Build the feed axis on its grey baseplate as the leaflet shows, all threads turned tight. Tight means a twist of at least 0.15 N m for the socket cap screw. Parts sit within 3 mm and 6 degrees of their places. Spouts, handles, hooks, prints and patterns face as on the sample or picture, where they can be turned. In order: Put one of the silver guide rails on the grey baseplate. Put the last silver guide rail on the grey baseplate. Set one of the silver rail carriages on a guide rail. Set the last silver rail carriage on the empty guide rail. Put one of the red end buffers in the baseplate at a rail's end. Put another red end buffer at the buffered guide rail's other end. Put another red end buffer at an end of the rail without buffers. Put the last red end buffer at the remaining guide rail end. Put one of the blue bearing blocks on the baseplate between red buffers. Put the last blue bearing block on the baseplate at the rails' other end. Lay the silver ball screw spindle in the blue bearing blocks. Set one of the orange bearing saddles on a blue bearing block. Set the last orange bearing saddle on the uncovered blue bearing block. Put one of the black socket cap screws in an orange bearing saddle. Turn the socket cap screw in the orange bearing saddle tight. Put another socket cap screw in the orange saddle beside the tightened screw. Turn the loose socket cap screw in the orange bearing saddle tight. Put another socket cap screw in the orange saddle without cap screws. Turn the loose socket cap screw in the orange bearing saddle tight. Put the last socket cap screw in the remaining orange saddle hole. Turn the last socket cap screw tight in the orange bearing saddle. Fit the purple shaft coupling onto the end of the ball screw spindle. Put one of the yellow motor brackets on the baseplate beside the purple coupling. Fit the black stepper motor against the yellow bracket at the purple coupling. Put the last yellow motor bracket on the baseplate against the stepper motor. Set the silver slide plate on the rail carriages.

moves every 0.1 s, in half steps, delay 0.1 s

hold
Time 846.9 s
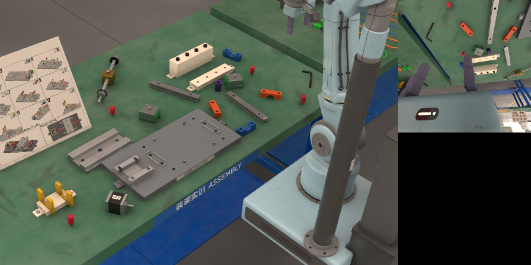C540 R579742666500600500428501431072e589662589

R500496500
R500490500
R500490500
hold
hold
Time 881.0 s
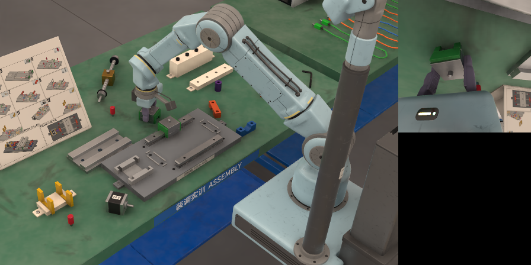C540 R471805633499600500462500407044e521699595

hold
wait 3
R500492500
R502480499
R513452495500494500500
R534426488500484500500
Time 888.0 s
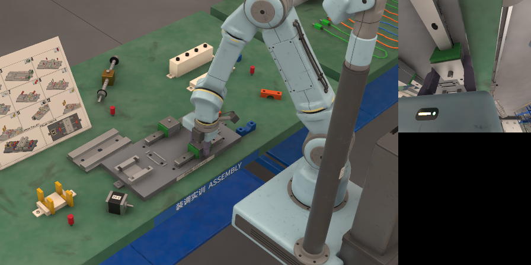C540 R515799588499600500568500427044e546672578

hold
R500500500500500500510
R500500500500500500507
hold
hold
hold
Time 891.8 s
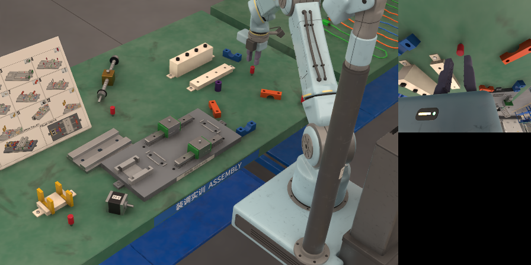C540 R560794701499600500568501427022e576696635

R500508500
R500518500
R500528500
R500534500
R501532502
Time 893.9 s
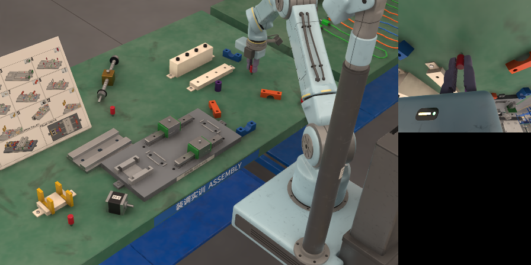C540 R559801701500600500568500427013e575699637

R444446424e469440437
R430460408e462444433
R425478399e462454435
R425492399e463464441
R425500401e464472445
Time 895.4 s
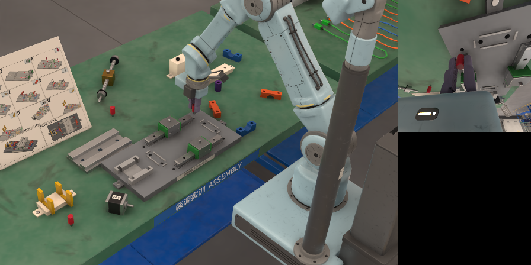C540 R509795632499600500568501427013e546679598

R500504500
hold
hold
hold
R501504502
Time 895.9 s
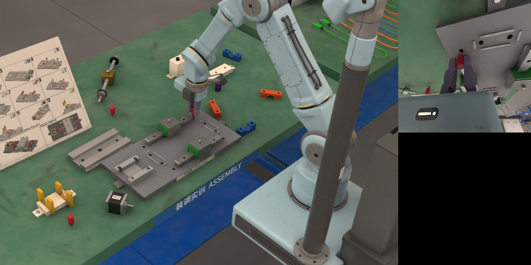C540 R508796632499600500568501427013e546680598

R503508501502498499500
R503510501
R500510500
R500510500
R500510500
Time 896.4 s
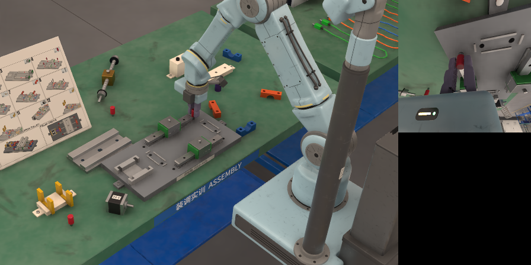C540 R509799632499600501569501427013e545681599

R500510500
R500512500
R500512500
R500512500
R500512500
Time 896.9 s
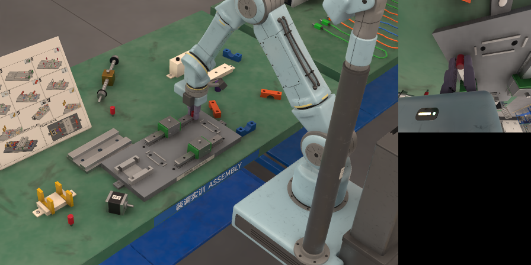C540 R509801632499600501569501427013e544682600

R500514500
R500516500
R500520500
R500522500
R500502500
hold
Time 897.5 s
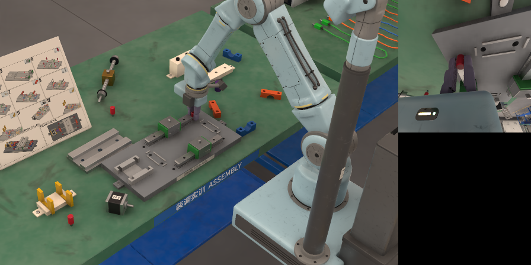C540 R509801632499600501569501427013e543682600

hold
hold
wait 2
R500502500500500500510
R500502500499500498509
hold
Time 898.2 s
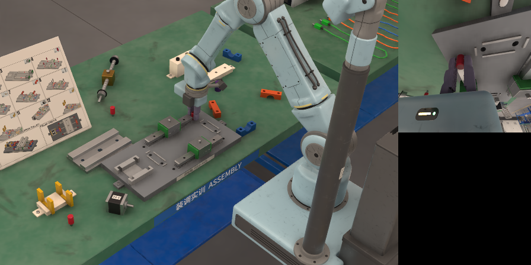C540 R509801632499600501569501427016e543682600

R501500502
hold
hold
R500500500
R501496497
R501480497
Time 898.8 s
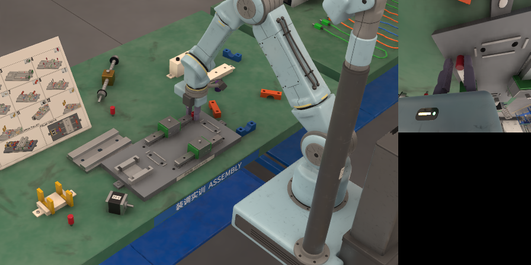C540 R509801632500600500569500427023e543682600

R496464499
R473454503
R448454503
R414468509
R388486512
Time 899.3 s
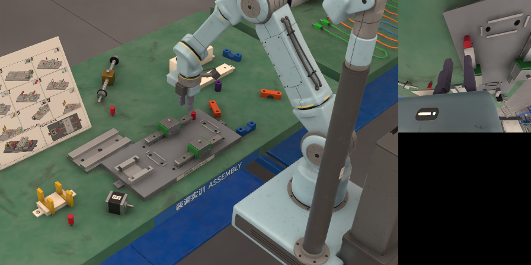C540 R501791632500600501569501427023e545679596

R373500512
R372502510
R371500513
R376502514
R381504512499500503500
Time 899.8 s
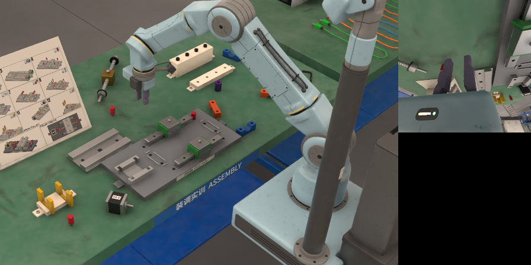C540 R466790635500600500569500427023e528694598

R395508509
R431516507
R463522504
R486516503
hold
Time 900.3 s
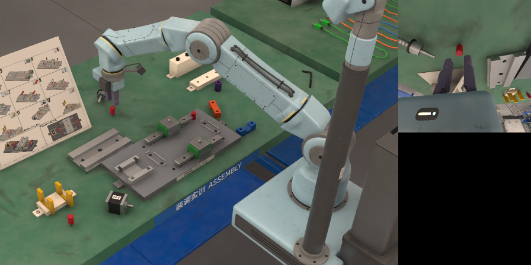C540 R446794637500600500569500427023e514713600

hold
hold
R500502500
R498508501
R498518501
R500528500
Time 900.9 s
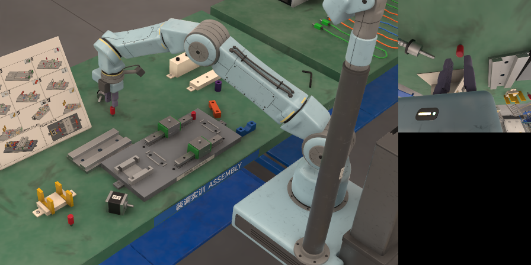C540 R446796637499600500569500427023e514714601

R500532500
R499532503
R497522503
R499510503
hold
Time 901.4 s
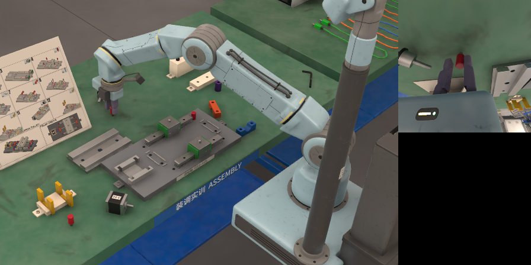C540 R446803638499600500569500427023e512718602

R500502500
R500500500502500499478
R500500500
hold
hold
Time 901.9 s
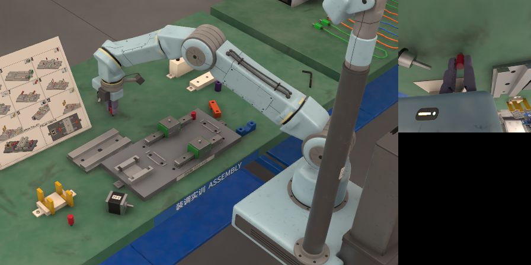C540 R446803638499600500569501427014e512718602

hold
hold
hold
hold
R501490497e497494492
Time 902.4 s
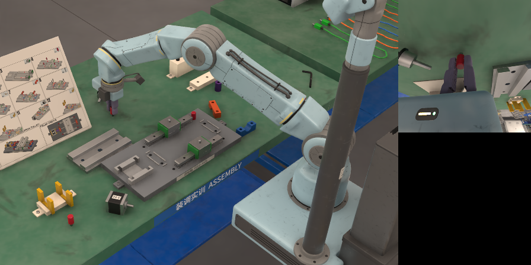C540 R446803638499600501569501427013e512718602

R506478492
R520456467
R538440440
R553444414
R563464402
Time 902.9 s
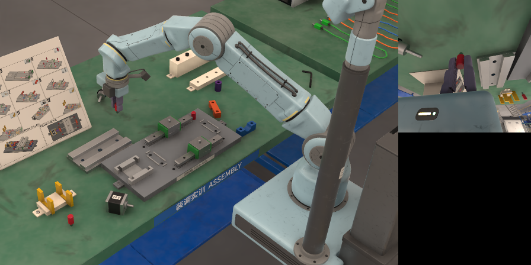C540 R452793628499600501569501427013e516706596

R569482394
R570496391
R562516404497500499500
R550530423e512476460
R530534453e497494473
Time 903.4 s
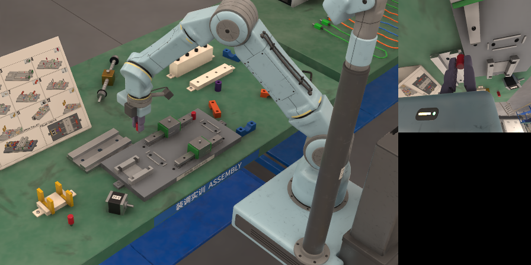C540 R471792599499600500569500427013e528685579

R514528478e493504492
R502516495
R499506498
hold
hold
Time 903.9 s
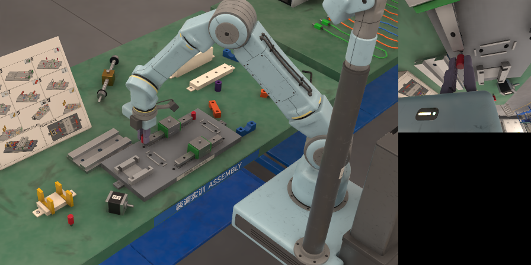C540 R472796596500600500569500427013e527686578

hold
R500504500
R500508500
R500510500
R500510500
R500510500
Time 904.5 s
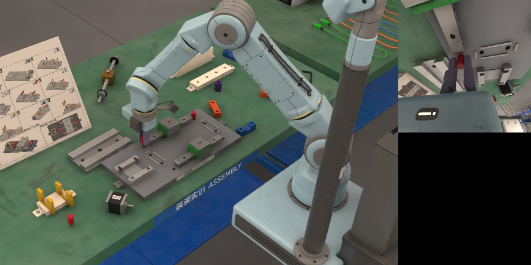C540 R472798596500600500569500427013e526687578

R500510500502500499500
R500512500
R500512500
R500512500
R500514500
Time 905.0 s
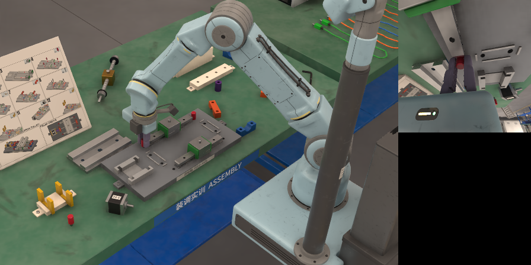C540 R472800596500600501569501427013e524688578

R500514500
R500514500
R500516500
R500520500
hold
R498502501
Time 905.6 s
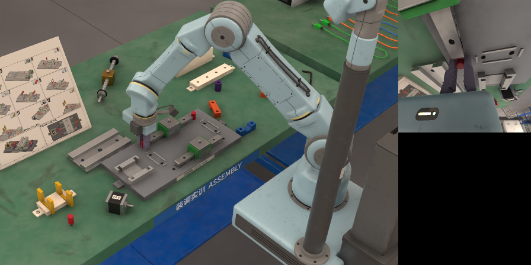C540 R472801596499600501569501427013e524688578

hold
hold
hold
hold
hold
R500502500500500500510
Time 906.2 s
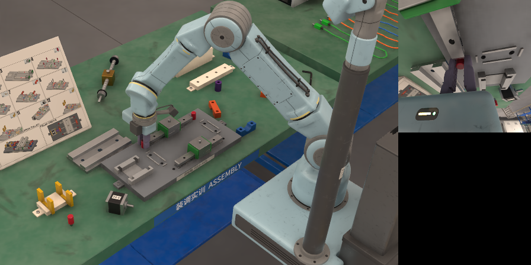C540 R472801596500600500569500427013e524689578

R500502500500500500509
hold
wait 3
R500500500
R501498497
R501484497
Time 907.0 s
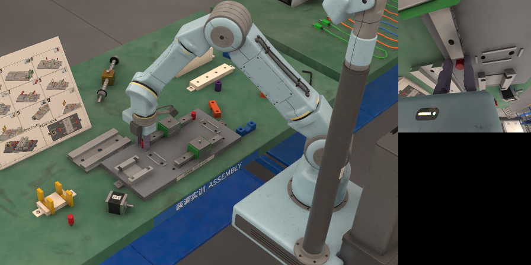C540 R472801596500600500569500427023e524688578

R500468494500502500500
R489454481500512500500
R476452462500524500500
R457466432500540500500
R444486412500554500500
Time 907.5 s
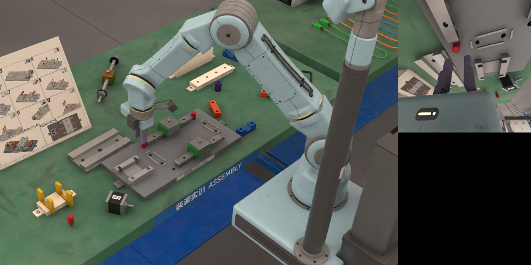C540 R470792592500600500562500421023e527684573

R437498399500562500500
R435500393498564501500
R433500392498564501500
R434500396500564500500e468542414
R435500391500566500500
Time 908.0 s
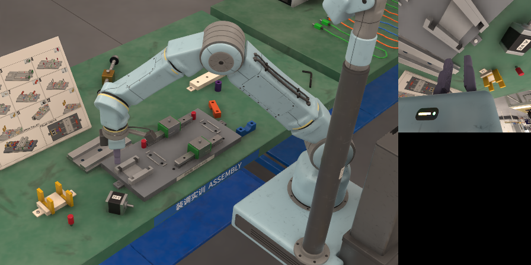C540 R453791565500600500509500400023e519691553

R435500393500564500500
R434502396500566500500
R434502394500566500500
R442504406498558501500
R448508418498550501500
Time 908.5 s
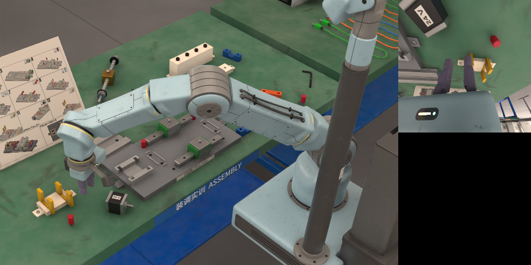C540 R434791532500600500444500417023e509711529

R464518445500534500500
R481522471500518500500
R493514492
R497504499499502503500
hold
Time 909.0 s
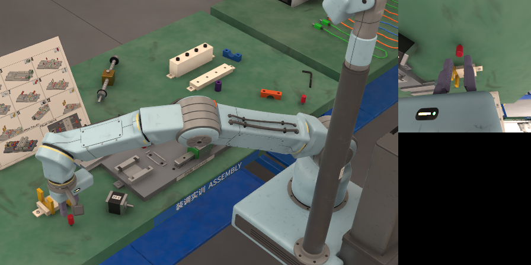C540 R428795521501600500427500431023e506720525

R501500502500500500500
hold
hold
R500502500
R500508500
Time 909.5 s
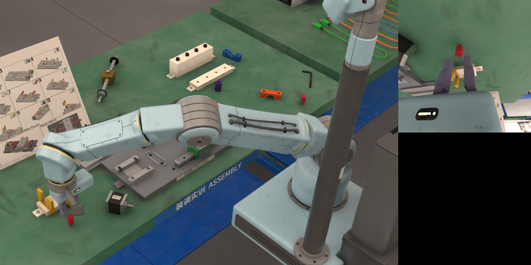C540 R428795521500600500427500432023e506719525

R501518502
R503528503502500499500
R503532503
R501530502
R501520502
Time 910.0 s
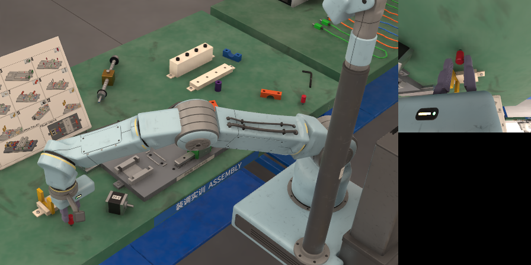C540 R428801522500600501427501432023e505722525

R503510501
R503504501
hold
hold
R500500500500500500478
hold
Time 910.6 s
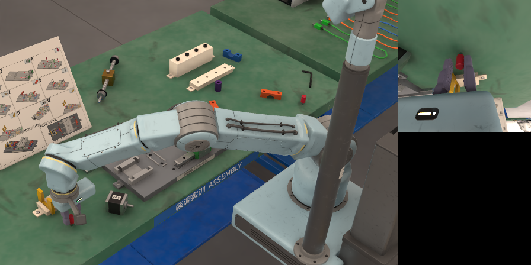C540 R428803522500600501427500432023e505722525

hold
hold
hold
hold
hold
